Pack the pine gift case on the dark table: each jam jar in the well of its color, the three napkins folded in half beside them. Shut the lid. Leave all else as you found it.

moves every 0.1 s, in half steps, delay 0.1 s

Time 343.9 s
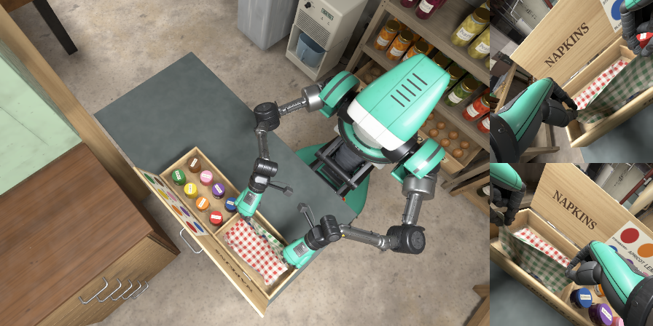C568 R514785312505599486442492419000t515543625i516557625m507545562r490543556l478542551e531780413 L545785279493600495580509559000t512464624i518452625m506455563r489457556l478458551e647772291

R498500498
hold
L500498502
hold
hold
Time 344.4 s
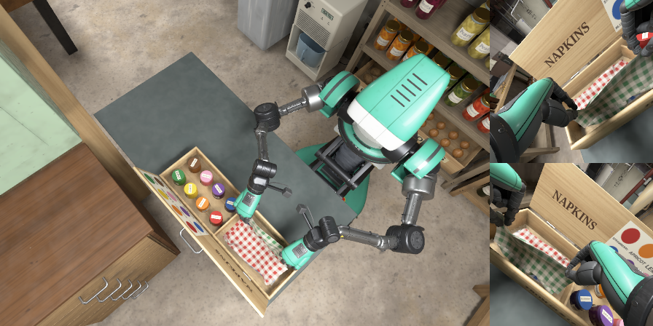C568 R513785311505599486442491419000t515543625i516557625m507545562r490543556l478542551e531780412 L544786278493600495580509559000t512464624i518452625m506455563r490457556l478458551e646772291

hold
hold
L502496500
hold
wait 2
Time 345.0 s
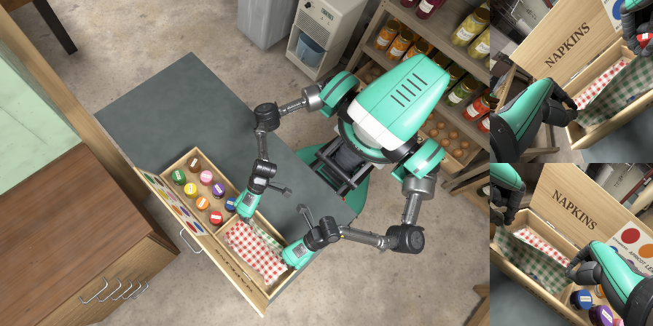C568 R513785311505599486442491419000t515543625i516557625m507545562r490543556l478542551e531780413 L544785278493600495580509559000t512464624i518452625m506455563r490457556l478458551e646772291

R498496498 L500498500
R494494496 L498496498
R491490491 L496494496
R489486487498502500500 L494494496
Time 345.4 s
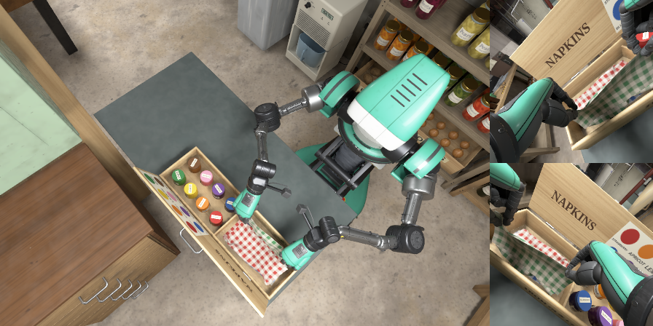C568 R512785311505599486442492419000t515543625i516557625m507545562r490543556l478542551e531779412 L544785278493600495580509559000t512464624i518452625m506455563r490457556l478458551e646772291

R487486487 L492496493500498500500
R487488487 L493498491
R485494485 L493500491
R485502485 L494502494
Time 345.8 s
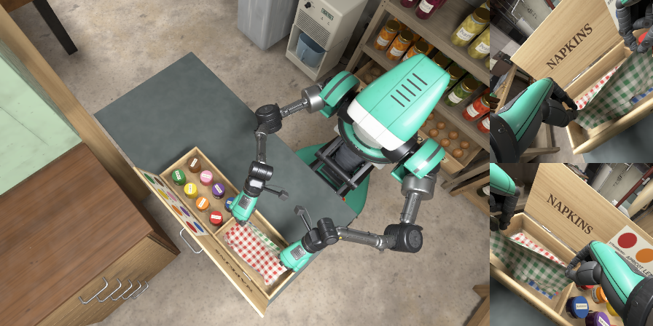C568 R510782308505599486442491419000t515543625i516557625m507545562r490543556l478542551e532777409 L542784277493600495580509560000t512464624i518452625m506455563r490457556l478458551e644771292

R485510487 L494504494
R487510489 L492506493
R489508491
R492504495 L498502498
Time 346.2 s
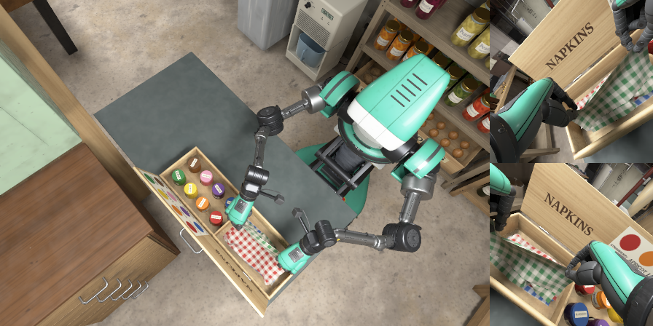C568 R507784305505599485442491419000t515543625i516557625m507545562r490543556l478542551e534776406 L541785275493600495580509560000t512464624i518452625m506455563r490457556l478458551e643771293

hold
hold
hold
R500500500
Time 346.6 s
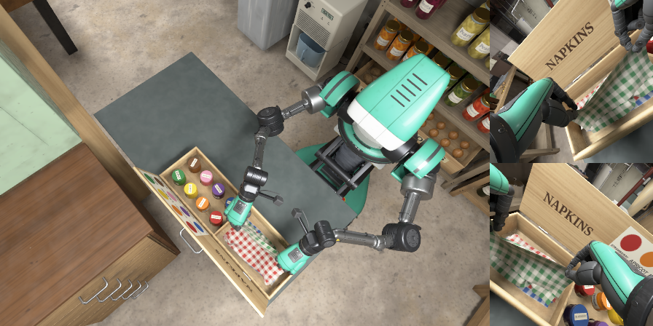C568 R506784304505599485442491419000t515543625i516557625m507545562r490543556l478542551e534776405 L540786275493600495580509560000t512464624i518452625m506455563r490457556l478458551e643771293

hold
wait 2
R504498504 L504498502
R508498507 L508498507
R513498513 L511496511
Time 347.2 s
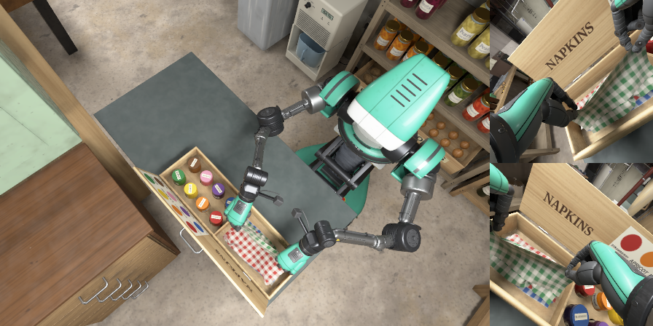C568 R506785304505599485442491419000t515543625i516557625m507545562r490543556l478542551e534776406 L541786275493600495580509560000t512464624i518452625m506455563r490457556l478458551e643771293

R519498517 L515496515
R523496522e488504523 L519494519500502500500
R524494524500498500500 L523496520
R526494526 L519504515
